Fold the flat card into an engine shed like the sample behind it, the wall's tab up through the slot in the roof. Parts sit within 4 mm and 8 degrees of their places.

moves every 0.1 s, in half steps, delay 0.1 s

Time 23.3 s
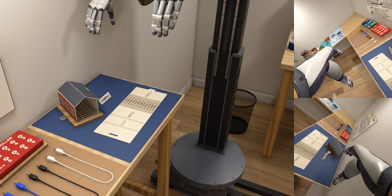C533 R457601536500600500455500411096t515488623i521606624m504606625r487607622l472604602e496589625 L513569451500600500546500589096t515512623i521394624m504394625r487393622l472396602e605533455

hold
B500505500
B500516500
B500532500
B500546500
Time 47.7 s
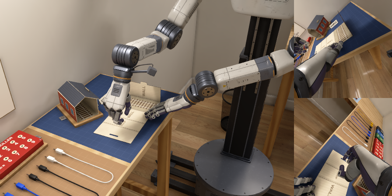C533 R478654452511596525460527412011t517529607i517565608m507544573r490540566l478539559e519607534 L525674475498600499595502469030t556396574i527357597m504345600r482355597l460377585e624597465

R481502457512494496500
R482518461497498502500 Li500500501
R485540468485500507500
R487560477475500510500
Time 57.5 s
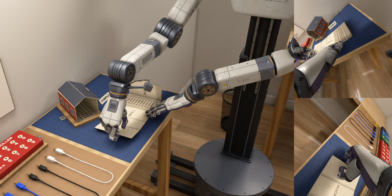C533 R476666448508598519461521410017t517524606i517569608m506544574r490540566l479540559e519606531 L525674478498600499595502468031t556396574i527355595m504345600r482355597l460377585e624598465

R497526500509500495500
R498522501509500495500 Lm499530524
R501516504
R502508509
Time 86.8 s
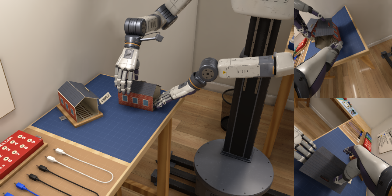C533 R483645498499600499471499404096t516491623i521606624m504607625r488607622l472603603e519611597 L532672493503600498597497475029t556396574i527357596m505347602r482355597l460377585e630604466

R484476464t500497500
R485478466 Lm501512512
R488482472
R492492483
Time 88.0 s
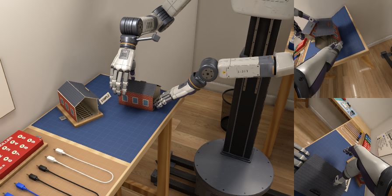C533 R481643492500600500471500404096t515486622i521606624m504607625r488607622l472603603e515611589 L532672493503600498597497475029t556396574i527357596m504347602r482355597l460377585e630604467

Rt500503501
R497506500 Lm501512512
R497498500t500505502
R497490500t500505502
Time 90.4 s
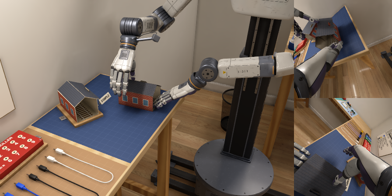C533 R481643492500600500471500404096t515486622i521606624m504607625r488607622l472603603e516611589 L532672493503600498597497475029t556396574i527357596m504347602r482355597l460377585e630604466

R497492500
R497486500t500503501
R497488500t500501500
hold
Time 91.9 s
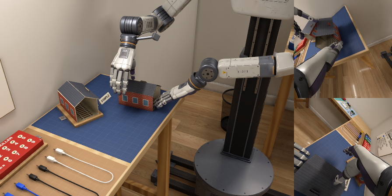C533 R481643492500600500471500404096t515488623i521606624m504607625r488607622l472603603e516611590 L532672493503600498597497475029t556396574i527357596m505346602r482355597l460377585e630604466

R500518500
R498516501
R497514500
Rt501503501
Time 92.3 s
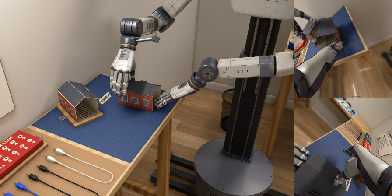C533 R481644492500600500471500404096t515485622i521606624m504607625r488607622l472603603e516611589 L532672493503600498597496475029t556396574i527357596m504346601r482355597l460377585e630604466

hold
Rt500504502 Lm501513513
Rt500505502
R499504498
R499498498t501506502 L505514496m501514513
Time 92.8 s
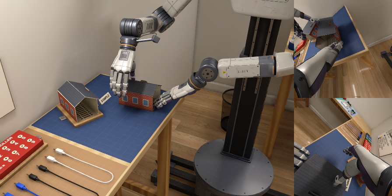C533 R481644492500600501471501404096t515486622i521606624m504607625r488607622l472603603e516611589 L532672493503600498597496475029t556396574i527357596m504346601r482355597l460377585e630604466

R496482495 L503510498
R494466492 L502506499500500490500m501514513
R494444489t500501500 L500500500501500494500
R497430487t499498499 L497496500502500499500m501513512
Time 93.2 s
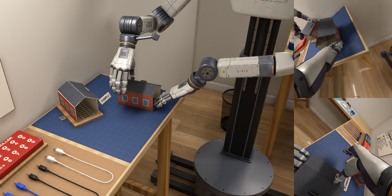C533 R480639491500600500471500404096t516491624i521606624m504607625r488607622l472603603e514610588 L532671494503600499597496475028t556396574i527357596m504349604r482355597l460377585e630604466

R505416481t499497499 L492496503502500506500
R513416477 L490498503503500513500m501509508
R517426479 L491496502505500519500m500507506
R518446483 L497492500506500523500m501503503
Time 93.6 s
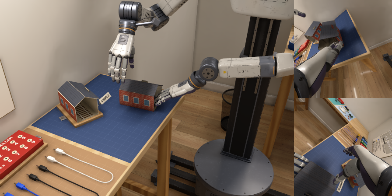C533 R481623487500600500471500404096t515488623i521606624m504607625r488607622l472603603e507606583 L530670494496600501597504475023t556396574i527357596m505359614r482355597l460377585e633605466

R513470490 L513492494505500516500m500493495
L533494489m499489490
L551494480m499490491
L563492476m499494494
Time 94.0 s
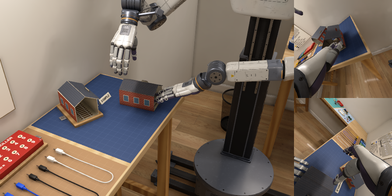C533 R483617485500600500471500404096t515488623i521606624m504607625r488607622l472603603e506605581 L533669493486599504596514475026t556396574i527357596m505353609r483355597l460377585e642607464

L572484471500500497500m500495495
L573474473499500496500e564480462
L574460471498500491500m500498497e562470459
L574452471497500490500m500498497
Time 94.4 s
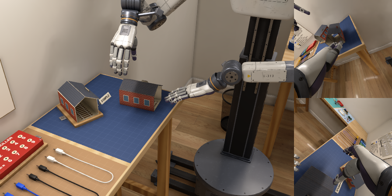C533 R483618485500600500471500404096t515488623i521606624m504607625r488607622l472603603e506605581 L547665487488599503596512475029t556396574i527357596m504346602r483355597l460377585e655604456

L561456477498500488500
L545468482498500491500m500499498
L525482490m500498497
hold
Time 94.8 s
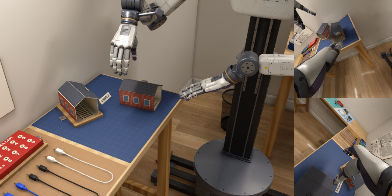C533 R483618486500600500471500404096t515488623i521606624m504607625r488607622l472603603e506605581 L559657483494600501597506475028t556396574i527357596m504349605r483355597l460377585e663599451

Lm500497496
hold
hold
hold
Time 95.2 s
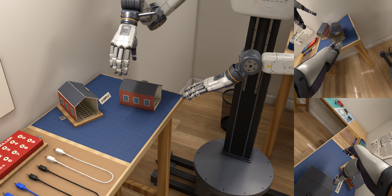C533 R483618486500600500471500404096t515488623i521606624m504607625r488607622l472603603e506605581 L559656482495600501597506475028t556396574i527357596m504349605r483355597l460377585e663599451

hold
R502498499
hold
hold
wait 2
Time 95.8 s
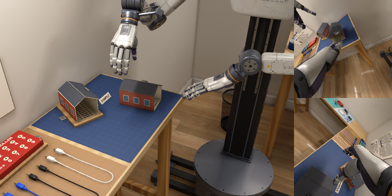C533 R483617485500600500471500404096t515488623i521606624m504607625r488607622l472603603e506605580 L559656482495600501597506475028t556396574i527357596m504349605r483355597l460377585e663599451

hold
hold
hold
hold
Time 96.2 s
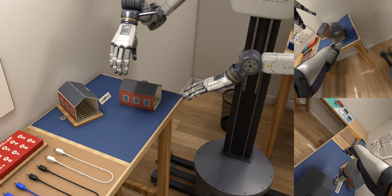C533 R483617485500600500471500404096t515488623i521606624m504607625r488607622l472603603e506605580 L559656482495600501597506475028t556396574i527357596m504349605r483355597l460377585e663599451

hold
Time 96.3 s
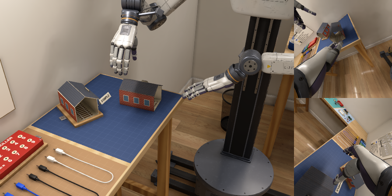C533 R483617485500600500471500404096t515488623i521606624m504607625r488607622l472603603e506605580 L559656482495600501597506475028t556396574i527357596m504349605r483355597l460377585e663599451

hold
hold
hold
hold
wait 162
done
